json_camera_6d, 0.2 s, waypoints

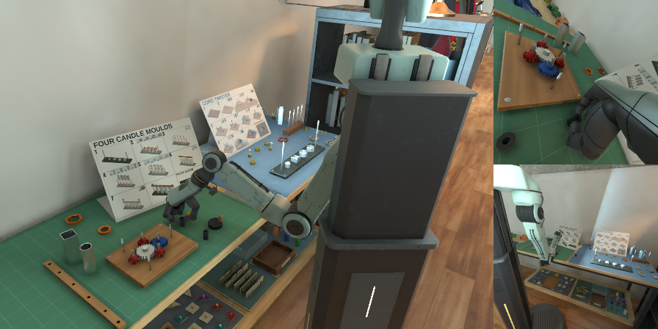R -235 205 1303, -3 88 48, -99 4 -14, 4, tips 22 38 127, 24 71 130, 8 52 87, -13 49 78. Base. Camera 821, 3 -88 -47
{"arm": {"position": [-0.235, 0.205, 1.303], "rotation": [0.140, 0.480, -0.866, -0.990, 0.042, -0.137], "gripper": 0.004, "thumb": [0.022, 0.038, 0.127], "index": [0.024, 0.071, 0.130], "middle": [0.008, 0.052, 0.087], "ring": [-0.013, 0.049, 0.078]}, "base": [0.000, 0.000, 0.000]}

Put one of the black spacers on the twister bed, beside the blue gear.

{"arm": {"position": [-0.234, 0.205, 1.303], "rotation": [0.141, 0.472, -0.870, -0.989, 0.036, -0.141], "gripper": 0.000, "thumb": [0.023, 0.044, 0.125], "index": [0.025, 0.065, 0.128], "middle": [0.008, 0.052, 0.083], "ring": [-0.013, 0.049, 0.074]}, "base": [0.000, 0.000, 0.000]}
